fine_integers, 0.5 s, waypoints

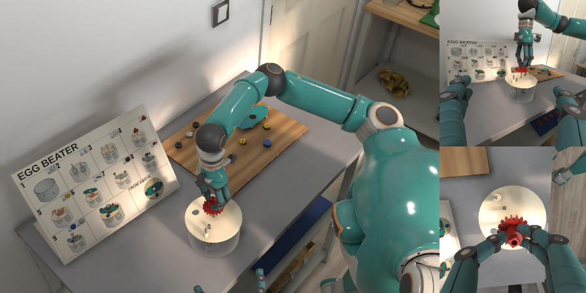R 505 -59 171, -1 3 -100, -74 67 3, 13, tips 0 -16 145, 12 14 145, -12 14 146. L 453 196 197, 36 -93 -7, -93 -37 0, 126, tips 0 75 145, 12 -74 147, -12 -74 147. Base. Camera 457 701 1170, 3 -69 -72, -100 -4 0
50543,-5917,17133,12748,-28689,-487,1281,0,-1557,14461,1151,1437,14541,-1152,1432,14562,45349,19616,19718,15391,-10516,14378,12610,0,7515,14544,1152,-7409,14652,-1151,-7409,14652,0,0,0

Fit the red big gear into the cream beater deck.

50570,-5892,15741,12750,-28693,-491,0,0,301,13632,1151,19,13981,-1151,-105,13912,45325,19583,19676,15393,-10515,14376,12610,0,7516,14544,1151,-7410,14652,-1151,-7410,14652,-1,-8,-2
